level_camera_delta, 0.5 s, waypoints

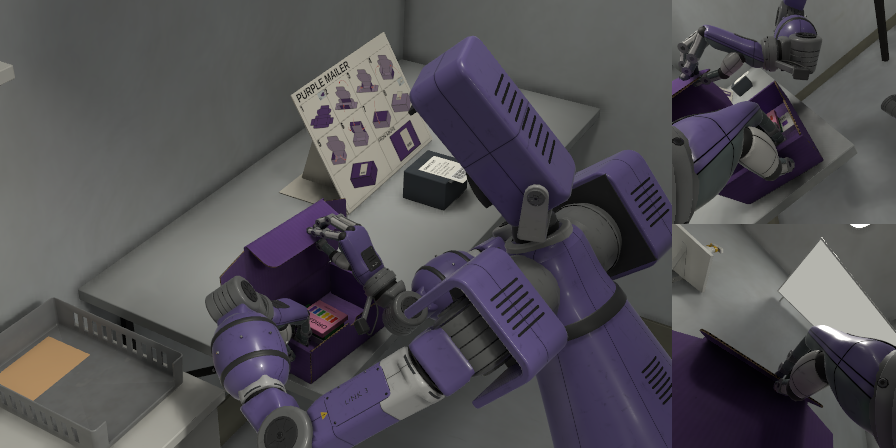R -40 1068 1618, -76 4 64, -4 -100 2, 0, tips 16 40 124, 21 55 127, 4 55 125, -12 53 122. L -77 1218 1462, 9 99 10, -64 14 -76, 5, tips 15 -37 124, 20 -56 125, 4 -56 125, -13 -57 121. Base. Camera 1273, 0 54 84, 100 0 0

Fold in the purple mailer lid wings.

R499459501490500489499t500502499i499496499m500498499r500499500 L499500500500498499495t500499500i500501500m500500500 B500500500
